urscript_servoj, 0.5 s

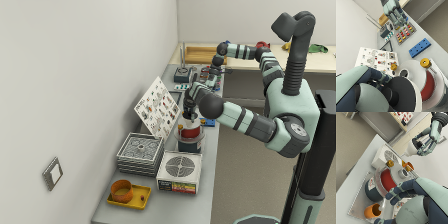R joints 146 86 40 92 76 -36 -147, 384 -426 266, 0 1 -100, 37 93 1, 35, tips 13 15 104, 20 63 106, 5 63 105, -8 34 56. L joints 115 4 71 90 37 -12 -64, 467 -135 305, 0 1 -100, -33 94 1, 74, tips 13 4 105, 17 -83 106, 3 -81 105, -10 -79 102. Torso joints 818. Base. Camera 303 1048 1118, 19 -81 -55, -98 -20 -5
servoj([2.5455, 1.5033, 0.6944, 1.6062, 1.3296, -0.6334, -2.5697]) # right
rq_move(143) # right
set_thumb([0.013, 0.015, 0.104]) # right
set_index([0.020, 0.063, 0.106]) # right
set_middle([0.005, 0.063, 0.105]) # right
set_ring([-0.008, 0.034, 0.056]) # right
servoj([2.0017, 0.0751, 1.2330, 1.5665, 0.6393, -0.2016, -1.1208]) # left
rq_move(22) # left
set_thumb([0.013, 0.004, 0.105]) # left
set_index([0.017, -0.083, 0.106]) # left
set_middle([0.003, -0.081, 0.105]) # left
set_ring([-0.010, -0.079, 0.102]) # left
set_torso([0.818])
set_base([0.000, 0.000, 0.0000])

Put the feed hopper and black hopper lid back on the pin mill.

servoj([2.5468, 1.5043, 0.6957, 1.6108, 1.3297, -0.6315, -2.5655]) # right
rq_move(144) # right
set_thumb([0.013, 0.015, 0.105]) # right
set_middle([0.005, 0.063, 0.106]) # right
servoj([1.9725, -0.2783, 1.1971, 1.1015, 0.6247, -0.3562, -1.1132]) # left
rq_move(68) # left
set_thumb([0.013, -0.013, 0.107]) # left
set_index([0.016, -0.077, 0.107]) # left
set_middle([0.004, -0.075, 0.105]) # left
set_base([0.000, 0.000, 0.0002])
